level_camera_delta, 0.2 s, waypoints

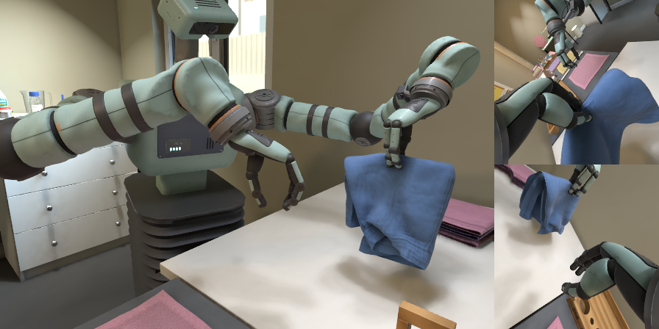R 43 166 455, 9 100 -1, 97 -9 -22, 24, tips 13 21 104, 18 58 105, 3 58 105. L 258 125 542, -6 100 -4, 83 7 56, 1, tips 19 -27 105, 18 -43 106, 3 -39 105. Base. Camera 366, 0 23 97, 100 -1 0

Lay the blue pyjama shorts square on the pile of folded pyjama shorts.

R503498504500500500501t500500500i500500500m500500500 L504499504500500500499t498466484i497523488m501508495 B487533500
